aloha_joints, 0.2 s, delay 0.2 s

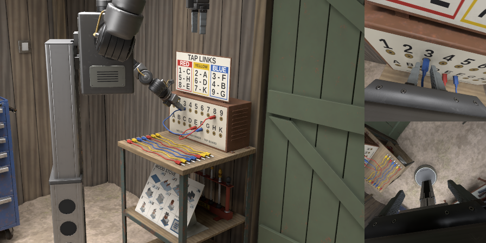R joints 161 9 -124 113 -40 57 -161, 378 -78 1444, 0 0 -100, 0 -100 0, 110. L joints 17 81 -64 98 7 -38 -77, 465 647 987, 68 37 -64, 48 -88 0, 26. Torso joints 930. Base. Camera 2 -1576 1510, 20 94 -26, 98 -21 2
[0.296, 1.410, -1.117, 1.718, 0.118, -0.663, -1.352, 0.24, 2.809, 0.157, -2.159, 1.975, -0.699, 0.989, -2.809, 1.00, 0.930, 0.000, 0.000, 0.000]

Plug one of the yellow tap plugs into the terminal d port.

[0.174, 1.569, -1.193, 1.997, 0.344, -0.810, -1.370, 0.19, 2.808, 0.156, -2.158, 1.974, -0.699, 0.989, -2.808, 1.00, 0.930, 0.000, 0.000, 0.001]
